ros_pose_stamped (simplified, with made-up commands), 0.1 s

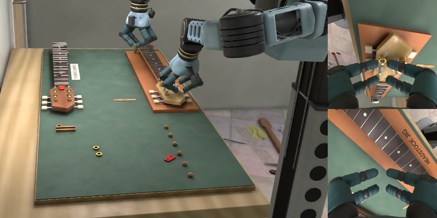R 474 -265 102, 0 0 -100, -78 63 0, 13, tips 19 -15 109, 19 15 109, -19 14 109, -19 -14 109. L 363 28 60, 9 -35 -93, 97 25 1, 13, tips 19 15 109, 19 -15 109, -19 -14 109, -19 14 109. Base. Camera 580 1346 574, -12 -91 -40, -99 10 7
right_pose: {position: {x: 0.4736, y: -0.2649, z: 0.1025}, orientation: {x: -0.433, y: 0.901, z: -0.001, w: 0.001}}
right_gripper: {position: 0.0132}
right_thumb: {thumb_x: 0.0186, thumb_y: -0.0148, thumb_z: 0.1094}
right_index: {index_x: 0.0186, index_y: 0.0146, index_z: 0.1089}
right_middle: {middle_x: -0.0186, middle_y: 0.0141, middle_z: 0.1086}
right_ring: {ring_x: -0.0186, ring_y: -0.0143, ring_z: 0.1090}
left_pose: {position: {x: 0.3632, y: 0.0278, z: 0.0603}, orientation: {x: 0.603, y: 0.776, z: -0.111, w: 0.147}}
left_gripper: {position: 0.0134}
left_thumb: {thumb_x: 0.0186, thumb_y: 0.0150, thumb_z: 0.1087}
left_index: {index_x: 0.0186, index_y: -0.0147, index_z: 0.1089}
left_middle: {middle_x: -0.0186, middle_y: -0.0139, middle_z: 0.1086}
left_ring: {ring_x: -0.0186, ring_y: 0.0143, ring_z: 0.1086}
base: {forward: 0.0000, left: 0.0000, turn_left: 0.000}

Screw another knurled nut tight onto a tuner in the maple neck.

right_pose: {position: {x: 0.4737, y: -0.2651, z: 0.1024}, orientation: {x: -0.433, y: 0.901, z: -0.001, w: 0.001}}
right_gripper: {position: 0.0130}
right_thumb: {thumb_x: 0.0186, thumb_y: -0.0151, thumb_z: 0.1095}
right_index: {index_x: 0.0186, index_y: 0.0145, index_z: 0.1089}
right_middle: {middle_x: -0.0186, middle_y: 0.0139, middle_z: 0.1088}
right_ring: {ring_x: -0.0186, ring_y: -0.0141, ring_z: 0.1089}
left_pose: {position: {x: 0.3744, y: 0.0333, z: 0.0599}, orientation: {x: 0.357, y: 0.915, z: -0.067, w: 0.174}}
left_gripper: {position: 0.0135}
left_index: {index_x: 0.0186, index_y: -0.0147, index_z: 0.1088}
left_middle: {middle_x: -0.0186, middle_y: -0.0134, middle_z: 0.1082}
left_ring: {ring_x: -0.0186, ring_y: 0.0138, ring_z: 0.1081}
base: {forward: 0.0000, left: 0.0001, turn_left: 0.000}
